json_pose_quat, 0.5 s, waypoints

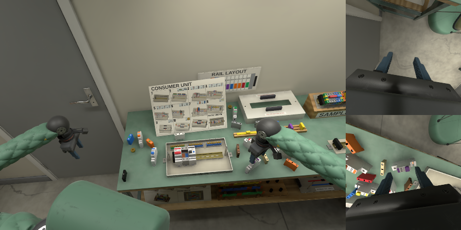R 571 -392 111, 0 1 -100, -70 71 0, 61. L 485 477 133, 0 0 -100, -98 -22 0, 56. Camera 9 -181 992, 65 19 -73, 18 -98 -10
{"right": {"position": [0.571, -0.392, 0.111], "rotation": [0.002, -0.380, 0.925, 0.002], "gripper": 0.061}, "left": {"position": [0.485, 0.477, 0.133], "rotation": [0.000, -0.781, 0.625, 0.000], "gripper": 0.056}}

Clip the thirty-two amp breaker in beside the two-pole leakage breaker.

{"right": {"position": [0.570, -0.391, 0.064], "rotation": [0.001, -0.383, 0.924, 0.001]}}
